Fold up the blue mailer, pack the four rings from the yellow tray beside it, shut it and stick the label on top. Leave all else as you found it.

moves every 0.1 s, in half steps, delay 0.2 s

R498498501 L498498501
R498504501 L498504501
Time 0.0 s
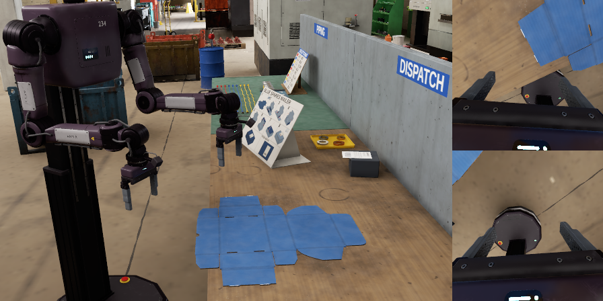C520 R423664584500600500446500416110e338612615 L494658651500600500446500416110e417609697

R498520501e504518499 L498518501e504516499
R498534501e504536499 L498534501e504534499
R498538501e504544499 L498540501e504542499
R498532501e504540499 L498532501e503538497
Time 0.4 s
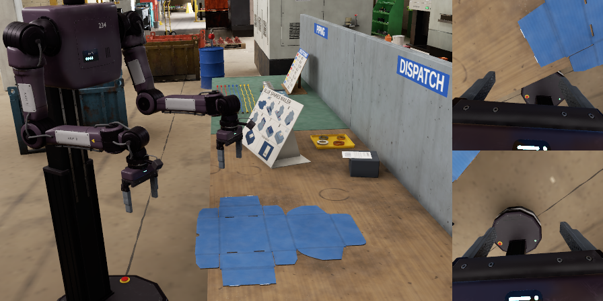C520 R423668584500600500446500416110e338613615 L494661652500600500446500416110e418610697

R498522501e504526499 L498520501e503526497
hold
hold
L496498501
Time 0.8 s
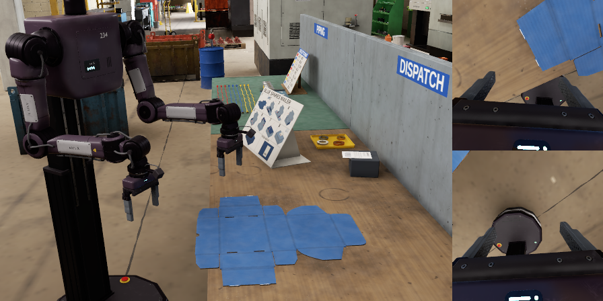C520 R423674584500600500446500416110e338621615 L495668651500600500446500416110e417618697

hold
hold
B501499501
B505494506
B510487513
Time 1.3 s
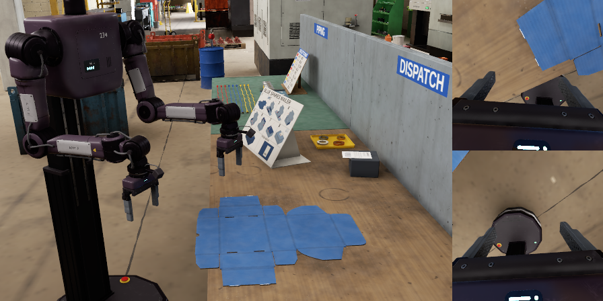C520 R423674584500600500446500416110e338621615 L494667652500600500446500416110e417618697

R499500496 B516479521
B522473527
B528467533
B532461538
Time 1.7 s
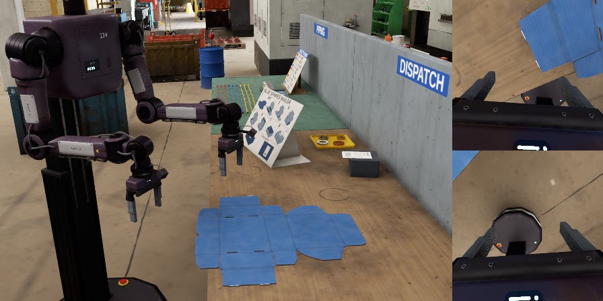C520 R427674581500600500450500414110e341621608 L496667651500600500450500414110e417618692

B536457543
B539454547
B541452550
B543450552
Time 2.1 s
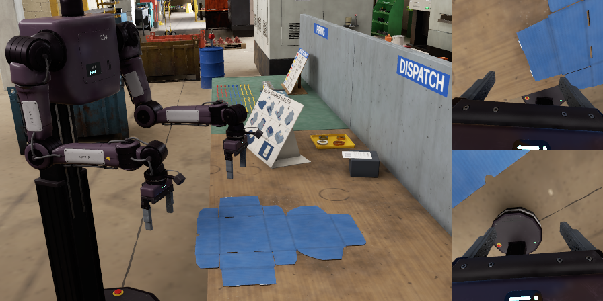C520 R443674566500600500462500408110e356621578 L501667644500600500462500408110e418618673

B544449553
B543449552
B542450551
R496498501 B541452549
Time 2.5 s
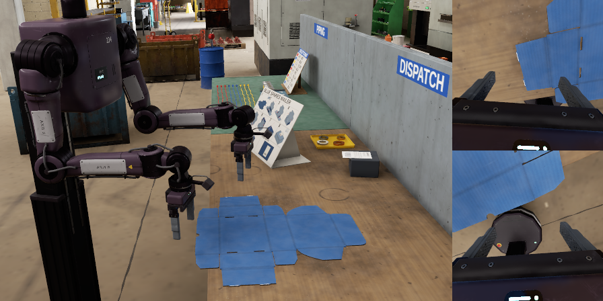C520 R464674552500600500477500403110e376621550 L509667639500600500477500403110e422618654

B538456546
B534460542
B530464537
B525469531
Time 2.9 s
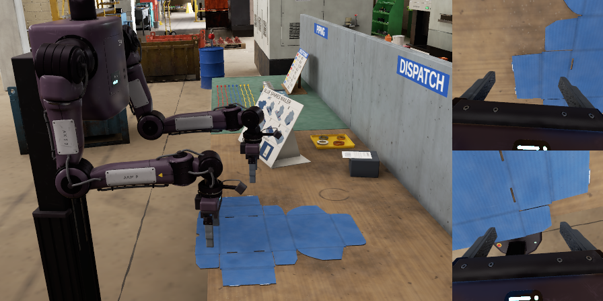C520 R482674543500600500490500400110e392621533 L516667635500600500490500400110e426618642

B519475524
B514482518
B509490511
B503496504
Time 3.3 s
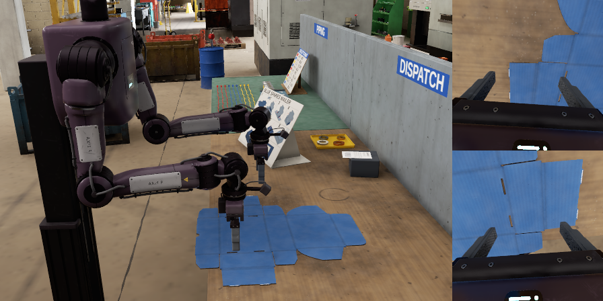C520 R497674538500600500500500400110e408621519 L521668633500600500500500400110e431618631

hold
hold
hold
hold
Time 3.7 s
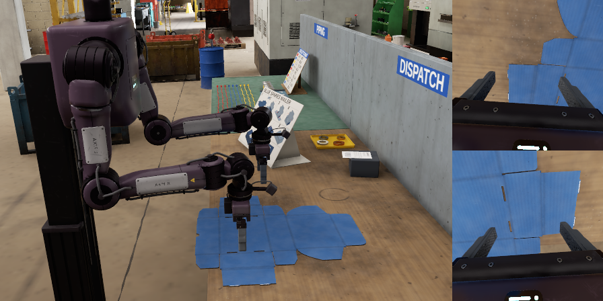C520 R500674538500600500502500400110e411621517 L522668634500600500502500400110e432618629

hold
L500498500
L506492500502500495500
L522480501506500487500
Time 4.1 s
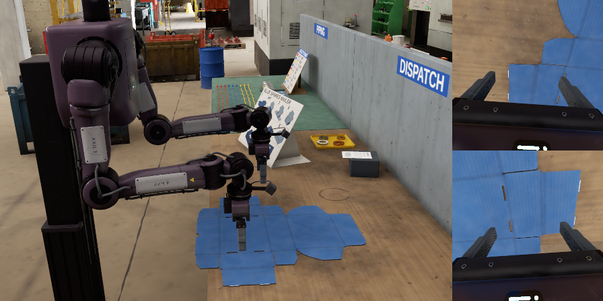C520 R500674538500600500502500400110e411621517 L522667634500600500502500400110e433618629

L538470499510500481500
L551460494512500474500
L558452485512500468500e519492540
L561446473508502465500e522488547
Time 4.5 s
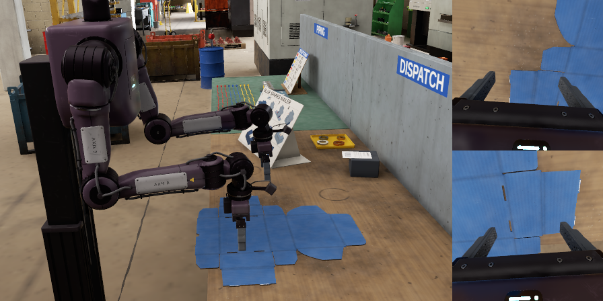C520 R500674538500600500502500400110e411621517 L527664634508600504502504400110e433618632

L554444461505506462500e519484553
L542448446501508463500e518482561
L525458433496512467500e517478564
L501474427490516474500e516474567
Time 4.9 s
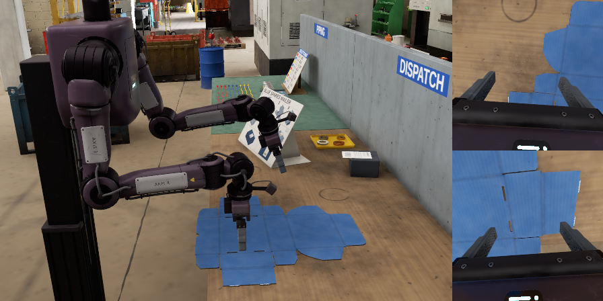C520 R500674538500600500502500400110e411621517 L540653628534593511502511401110e437615642

L475496426486516484500e513470570
L448516434483516495500e510464569
L421536446483516506500e508460567
L398552465483512519500e505460564
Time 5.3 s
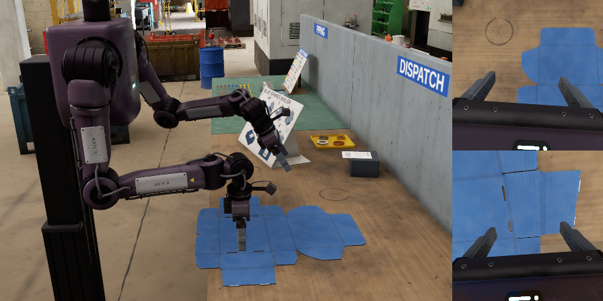C520 R500674538500600500502500400110e411621517 L540648611553585500493504400110e440608661

L380562487487506528500e502460559
L368566506491502533500e499458556
L366562524495498538500e497460550
L367556538497492539500e496460542
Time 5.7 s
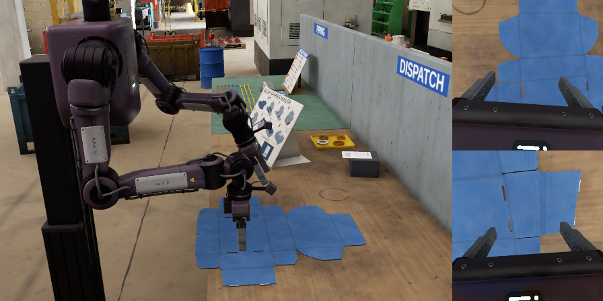C520 R500674538500600500502500400110e411621517 L520658605542590488486493401110e440601672

L375544544501490538500e496464536
L390534543504490535500e497472527
L411522537506490528500e497478520
L434514529505492519500e499484513
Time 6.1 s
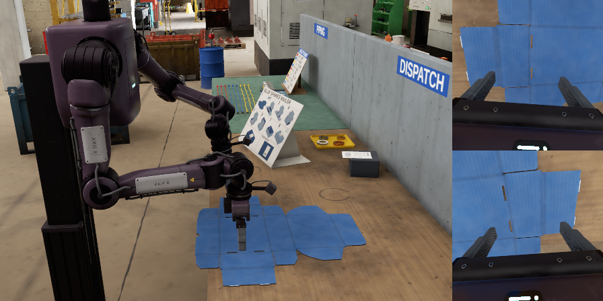C520 R500674538500600500502500400110e411621517 L489671613513598488495488401110e438591684

L460506519503496514500
L483502506
hold
hold
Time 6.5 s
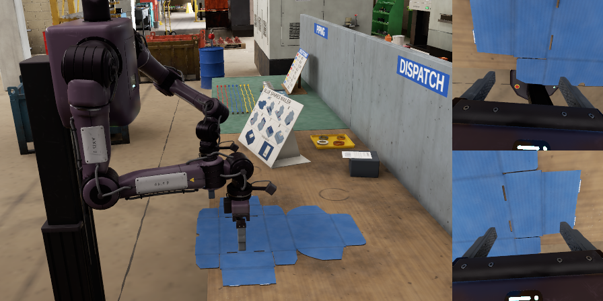C520 R500674538500600500502500400110e411621517 L477674619500600491502491400110e437588686

hold
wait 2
L497496499
hold
hold
